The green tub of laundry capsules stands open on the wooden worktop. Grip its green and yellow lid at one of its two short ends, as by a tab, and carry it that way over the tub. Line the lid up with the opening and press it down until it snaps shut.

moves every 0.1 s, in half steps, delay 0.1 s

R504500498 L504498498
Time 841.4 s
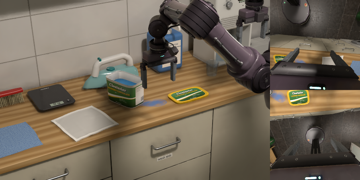C526 R609657671500600500588500547110e685590673 L516679624500600500412500453110e541596553

Le493506504
Le482518500
Le475524500
L508502502504506500500
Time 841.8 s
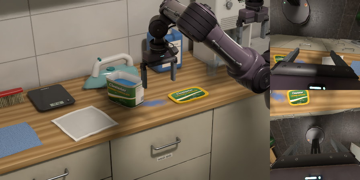C526 R609657671500600500588500547110e685590673 L516679624500600500412500453110e538599552

L518508508515518499500
L527514513528532497500
L537518519537548496500e484570432
L541520526542558502500e486582431
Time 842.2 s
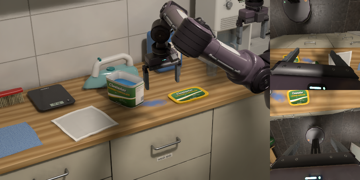C526 R609658671500600500588500547110e685590673 L520682626504599515405508471110e535606544

L544522531544564510500e495580435
L545522537543568518500e507558449
L540518542543568525500e517530464
L537518544538568532500
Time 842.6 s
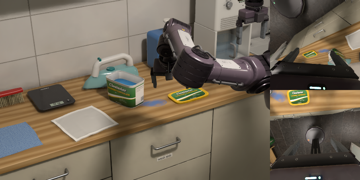C526 R609657671500600500588500547110e685590673 L529687635510588546405495530110e536623528

L532518544534568538500
L526520545530566543500
R502498499 L521520548524564549500
L518522551518564551500
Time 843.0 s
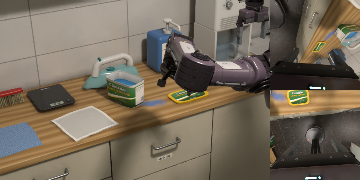C526 R609657671500600500588500547110e685590673 L535692644511580559432463564110e536625528

L516522555514566552500
L513520550510560549500
L510518540506550542500
L507514535504540537500
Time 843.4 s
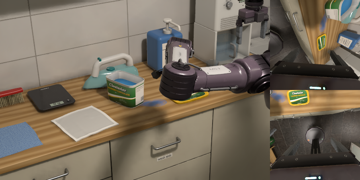C526 R609657671500600500588500547110e685590673 L538697657510578561492439579110e523641540

L506512528503534530500
L504514529500536530500
L504520541498548539500e485586583
L508526553498562547500e486548593
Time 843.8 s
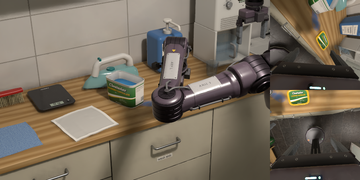C526 R609657671500600500588500547110e685590673 L538701665509580559533442575110e518664555

L506528558494568548500e485514592
L503528557493570547500e489492590
L502528555491572543500e491478586
L503532553490574541500e495468584
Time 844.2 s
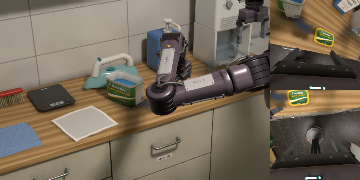C526 R609657671500600500588500547110e685590673 L539708679509587549583466544110e516664575

L500532552489574540500e500458584
L500532550488576536500e507452589
L499532548487578532500e514450590
L499532546487578527500e522454592
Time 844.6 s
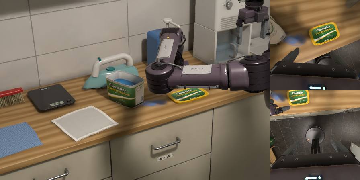C526 R609657671500600500588500547110e685590673 L538715689510592537600491497110e516656589

Re496500502 L499534541485578524500e534448593
L500534538486580521500e544450595
L497532533487582518500e551462591
L499530528489576513500e557476585
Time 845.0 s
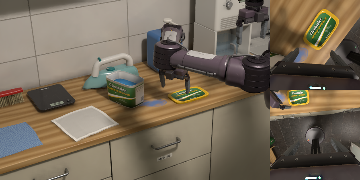C526 R609657671500600500588500547110e685590673 L537723699511597520580503440110e523645609

L499528523489564508500
L500528516491546505500
L502528512495522503500
L501522506497506504500
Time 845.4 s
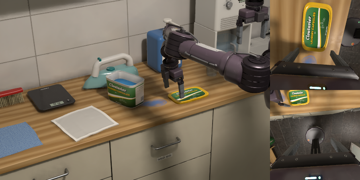C526 R609657671500600500588500547110e685590673 L537731704512599507547500412110e536643627

L500510500499500503500
hold
hold
hold
hold
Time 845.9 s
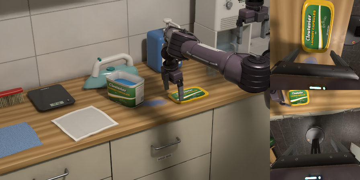C526 R609657671500600500588500547110e685590673 L536732705511599506547500412110e537644628

hold
L504498495
hold
L504496495
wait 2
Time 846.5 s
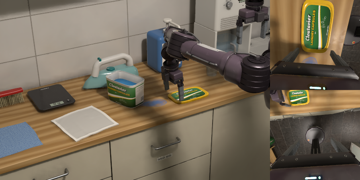C526 R609657671500600500588500547110e685590673 L537732704510599506547500412110e537643628

L502512499
L500522500499500498500
L501524497
L501516497
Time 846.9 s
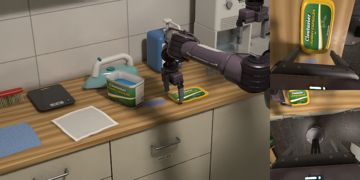C526 R609657671500600500588500547110e685590673 L536735705511599506547500412110e538646629

L501512497
L501506497
L503502496
hold
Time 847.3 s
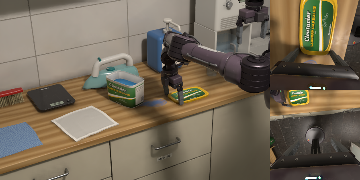C526 R609657671500600500588500547110e685590673 L536738704511599506547500412110e538647629

L504498498500500500495
hold
hold
L501498497
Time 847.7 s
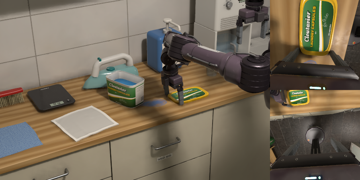C526 R609657671500600500588500547110e685590673 L536738705511599506547500412105e538647629

L501498497501500502495
hold
L503498496500500500495
hold
hold
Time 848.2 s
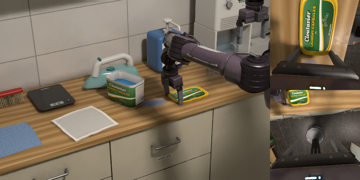C526 R609657671500600500588500547110e685590673 L536738704511599506547500412101e538647629

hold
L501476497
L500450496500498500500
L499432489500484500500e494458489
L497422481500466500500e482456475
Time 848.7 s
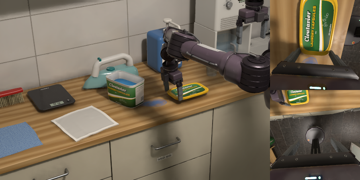C526 R609657671500600500588500547110e685590673 L536729704511599506552500414101e536641627

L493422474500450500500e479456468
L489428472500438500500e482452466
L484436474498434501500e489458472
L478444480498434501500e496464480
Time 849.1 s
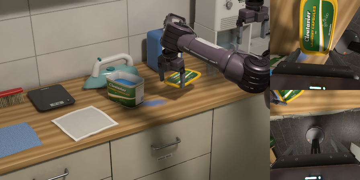C526 R609657671500600500588500547110e685590673 L533713698506599510584500445101e531631618

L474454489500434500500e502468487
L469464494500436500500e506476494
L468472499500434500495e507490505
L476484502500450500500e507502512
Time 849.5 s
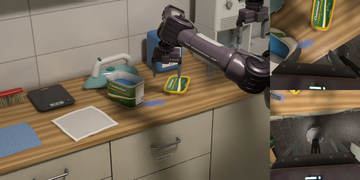C526 R609657671500600500588500547110e685590673 L527705697502599512599500486096e531625615

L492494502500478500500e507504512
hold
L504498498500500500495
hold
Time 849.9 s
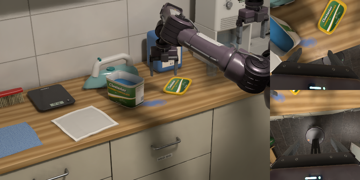C526 R609657671500600500588500547110e685590673 L524704698500599512600500503086e531625616

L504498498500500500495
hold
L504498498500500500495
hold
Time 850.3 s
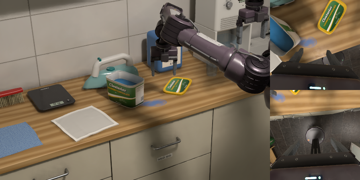C526 R609657671500600500588500547110e685590673 L524704698500599512600500503076e531625616

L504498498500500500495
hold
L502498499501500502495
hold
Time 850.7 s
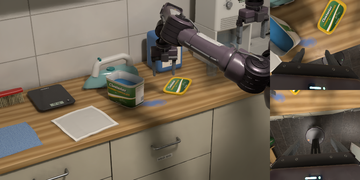C526 R609657671500600500588500547110e685590673 L524704698500599512600500503066e531625616

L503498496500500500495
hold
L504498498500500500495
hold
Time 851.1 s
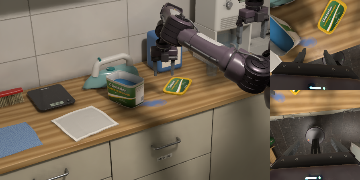C526 R609657671500600500588500547110e685590673 L524704698500599512600500503057e531625615

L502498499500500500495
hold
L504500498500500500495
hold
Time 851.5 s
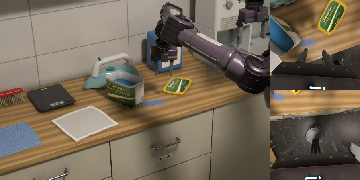C526 R609657671500600500588500547110e685590673 L524704698500599512600500503047e531625616

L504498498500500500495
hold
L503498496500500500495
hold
